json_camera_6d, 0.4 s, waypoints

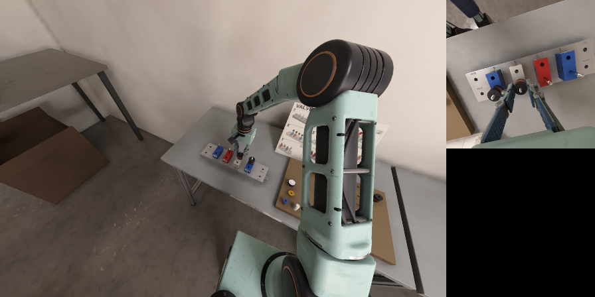R 92 29 785, 0 64 77, -88 -37 31, 30. Base. Head 24 50. Camera 693, 0 -64 -77
{"arm": {"position": [0.092, 0.029, 0.785], "rotation": [-0.483, 0.671, -0.563, -0.876, -0.369, 0.311], "gripper": 0.030}, "base": [0.000, 0.000, 0.000], "head": [0.413, 0.874]}

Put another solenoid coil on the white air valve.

{"arm": {"position": [0.092, 0.029, 0.785], "rotation": [-0.483, 0.672, -0.562, -0.876, -0.370, 0.311], "gripper": 0.045}, "base": [0.000, 0.000, 0.000], "head": [0.414, 0.874]}
